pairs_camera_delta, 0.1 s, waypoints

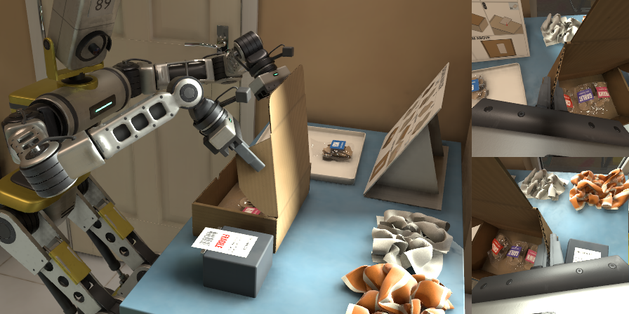R 43 13 1174, 68 66 32, 6 39 -92, 2. L 142 -105 1435, 53 84 -10, -67 34 -66, 3. Base. Camera 717, 1 -91 -42

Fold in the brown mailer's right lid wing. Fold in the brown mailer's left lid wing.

R: position x=-15 y=+2 z=+15 rotation rx=-0.1 ry=+17.8 rz=-0.3 grip=-2 | L: position x=-22 y=+8 z=+1 rotation rx=-4.1 ry=-12.7 rz=-11.1 grip=-3
